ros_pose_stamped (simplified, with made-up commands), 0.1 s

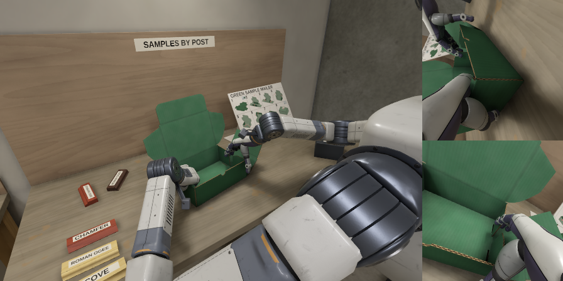R 554 24 66, 6 18 -98, 100 2 7, 96, tips 15 -20 119, 21 113 120, 4 114 120, -12 114 117, -28 110 98. L 565 256 26, 54 10 -84, -13 99 3, 5, tips 12 -37 123, 21 -57 124, 4 -57 124, -13 -57 121, -28 -57 109. Base. Camera -16 465 508, 78 -45 -43, -52 -86 -5
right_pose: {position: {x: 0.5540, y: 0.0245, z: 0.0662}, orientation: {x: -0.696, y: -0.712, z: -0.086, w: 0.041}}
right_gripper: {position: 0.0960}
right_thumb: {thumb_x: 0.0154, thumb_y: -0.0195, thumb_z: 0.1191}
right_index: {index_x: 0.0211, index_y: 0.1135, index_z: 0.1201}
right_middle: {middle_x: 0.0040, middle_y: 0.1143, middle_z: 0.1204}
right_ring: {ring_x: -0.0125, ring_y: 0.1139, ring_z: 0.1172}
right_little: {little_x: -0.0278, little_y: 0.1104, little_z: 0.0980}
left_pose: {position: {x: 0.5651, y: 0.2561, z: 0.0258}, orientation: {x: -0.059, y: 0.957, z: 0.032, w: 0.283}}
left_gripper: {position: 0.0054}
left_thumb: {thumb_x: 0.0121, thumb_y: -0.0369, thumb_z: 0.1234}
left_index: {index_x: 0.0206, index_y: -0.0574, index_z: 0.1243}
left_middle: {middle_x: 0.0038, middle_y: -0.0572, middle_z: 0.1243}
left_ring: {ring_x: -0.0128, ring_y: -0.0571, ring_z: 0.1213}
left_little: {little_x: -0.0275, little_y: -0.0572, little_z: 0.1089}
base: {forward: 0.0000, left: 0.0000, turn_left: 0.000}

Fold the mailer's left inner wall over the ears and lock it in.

right_pose: {position: {x: 0.5572, y: 0.0253, z: 0.0809}, orientation: {x: -0.695, y: -0.713, z: -0.090, w: 0.037}}
right_thumb: {thumb_x: 0.0154, thumb_y: -0.0202, thumb_z: 0.1187}
right_index: {index_x: 0.0201, index_y: 0.1165, index_z: 0.1177}
right_middle: {middle_x: 0.0050, middle_y: 0.1172, middle_z: 0.1183}
right_ring: {ring_x: -0.0124, ring_y: 0.1147, ring_z: 0.1167}
right_little: {little_x: -0.0278, little_y: 0.1118, little_z: 0.0966}
left_pose: {position: {x: 0.5652, y: 0.2560, z: 0.0239}, orientation: {x: -0.058, y: 0.957, z: 0.030, w: 0.284}}
left_gripper: {position: 0.0000}
left_thumb: {thumb_x: 0.0127, thumb_y: -0.0435, thumb_z: 0.1214}
left_index: {index_x: 0.0205, index_y: -0.0541, index_z: 0.1228}
left_middle: {middle_x: 0.0039, middle_y: -0.0551, middle_z: 0.1231}
left_ring: {ring_x: -0.0126, ring_y: -0.0558, ring_z: 0.1206}
left_little: {little_x: -0.0276, little_y: -0.0570, little_z: 0.1089}
base: {forward: 0.0000, left: -0.0001, turn_left: 0.000}
